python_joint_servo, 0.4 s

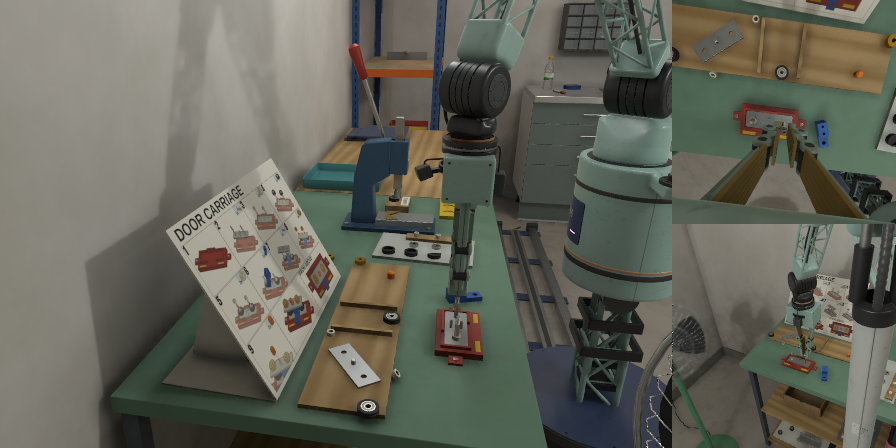R joints -53 42 111 0 27 53, 461 578 894, 0 0 -100, -1 -100 0, 13. Torso joints 146. Base. Camera 505 1465 1338, 19 -91 -36, -98 -20 -1
arm.servo_j([-0.929, 0.727, 1.939, 0.006, 0.476, 0.932])
arm.gripper.move(0.013)
torso.move(0.146)
base.move(0.000, 0.000, 0.000)

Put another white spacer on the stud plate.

arm.servo_j([-0.930, 0.735, 1.939, 0.006, 0.468, 0.933])
arm.gripper.move(0.008)
